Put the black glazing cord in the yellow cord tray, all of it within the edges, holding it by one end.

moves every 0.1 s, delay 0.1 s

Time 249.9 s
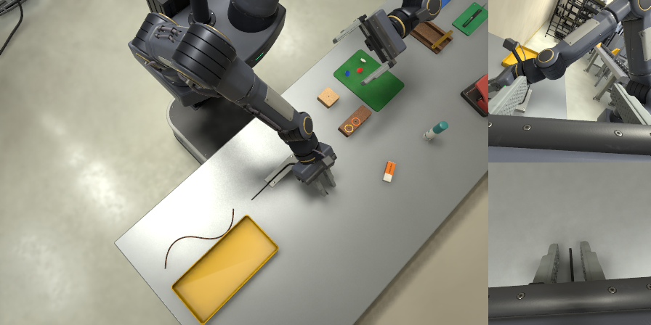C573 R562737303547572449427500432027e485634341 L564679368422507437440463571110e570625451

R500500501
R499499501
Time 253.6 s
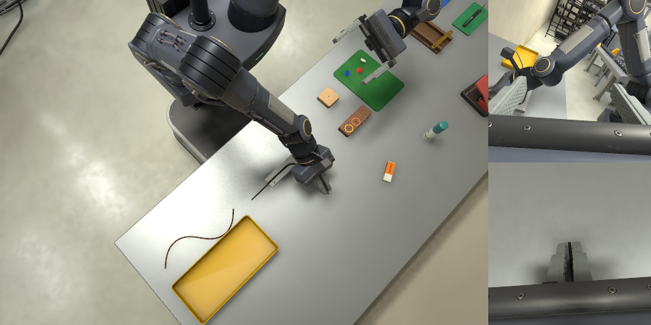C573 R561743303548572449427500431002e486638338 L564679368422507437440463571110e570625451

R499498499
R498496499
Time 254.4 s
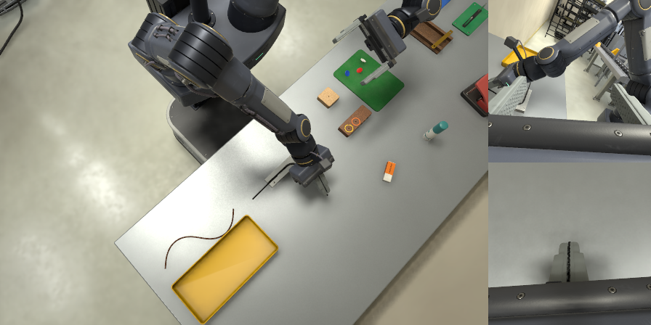C573 R558735300547572449427500432002e481632341 L564679368422507437440463571110e570625451

R482457483500503500500
R481454481500503500500
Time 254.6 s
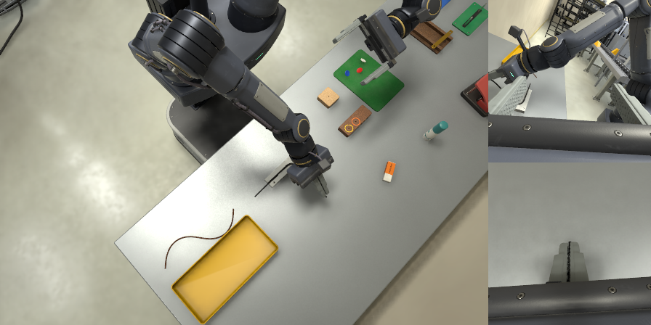C573 R555725297546572448425500434002e475625345 L564679368422507437440463571110e570625451

R479453479500504500500
R479454480500504500500
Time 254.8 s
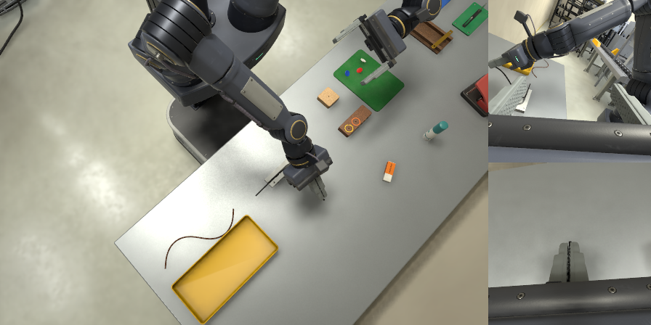C573 R551716292545572447423500436002e468621347 L564679368422507437440463571110e570625451

R479454480500504500500
R481457481500503500500
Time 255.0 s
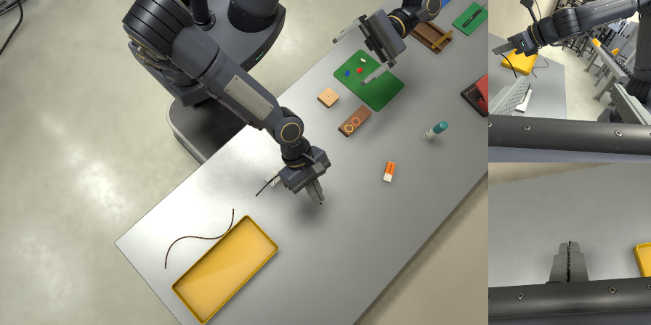C573 R547706288543572445422500438002e461619347 L564679367422507437440463571110e570625451

R482460482500503500500
R483463484500503500500
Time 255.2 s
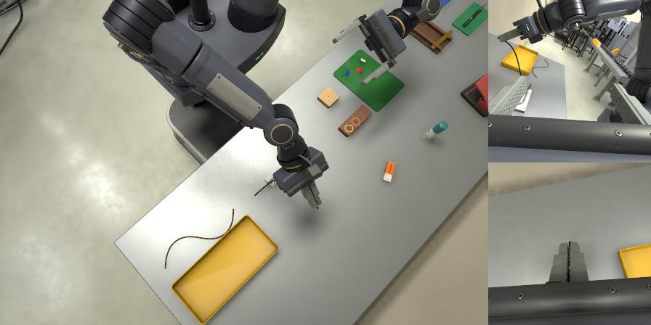C573 R544700285542572445420500439002e458618347 L563679367422507437440463571110e570625451

R484465486500503500500
R486467486
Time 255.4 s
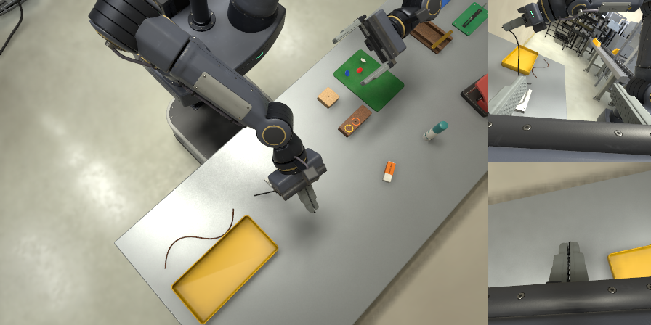C573 R539690281541572444419500442002e451617348 L564679367422507437440463571110e570625451

R487470488500502500500
R488471488499502500500
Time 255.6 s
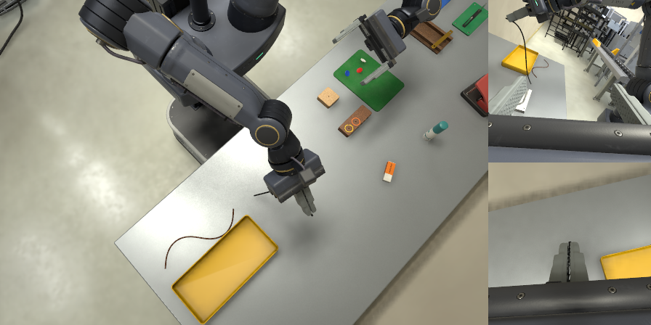C573 R537684278540572443418500442002e448617349 L564679367422507437440463571110e570625451

R488473488499503500500
R488476485500503500500
